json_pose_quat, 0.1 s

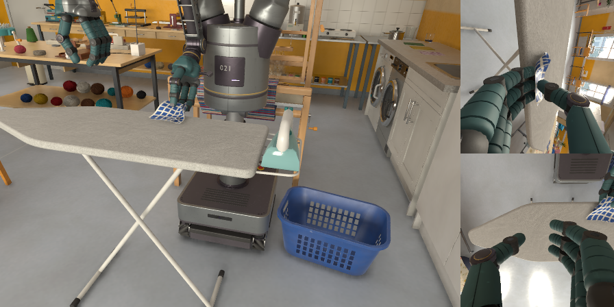R 561 -484 1101, 0 1 -100, 0 100 1, 60, tips 0 -45 232, 37 42 235, 0 43 235, -37 43 235. L 478 -158 922, 82 0 -57, 57 0 82, 1, tips 0 14 230, 37 -15 235, 0 -16 232, -37 -15 235. Camera 1642 345 1340, -87 -19 -46, -23 97 3
{"right": {"position": [0.561, -0.484, 1.101], "rotation": [0.002, -0.002, -1.000, -0.004], "gripper": 0.060, "thumb": [0.000, -0.045, 0.232], "index": [0.037, 0.042, 0.235], "middle": [0.000, 0.043, 0.235], "ring": [-0.037, 0.043, 0.235]}, "left": {"position": [0.478, -0.158, 0.922], "rotation": [0.324, 0.628, 0.627, 0.328], "gripper": 0.001, "thumb": [0.000, 0.014, 0.230], "index": [0.037, -0.015, 0.235], "middle": [0.000, -0.016, 0.232], "ring": [-0.037, -0.015, 0.235]}}

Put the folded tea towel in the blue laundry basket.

{"right": {"rotation": [0.002, -0.002, -1.000, -0.003], "thumb": [0.000, -0.046, 0.232]}, "left": {"position": [0.484, -0.157, 0.937], "rotation": [0.289, 0.645, 0.643, 0.294], "gripper": 0.000, "thumb": [0.000, 0.002, 0.225], "index": [0.037, -0.013, 0.234], "middle": [0.000, -0.001, 0.226], "ring": [-0.037, -0.013, 0.234]}}
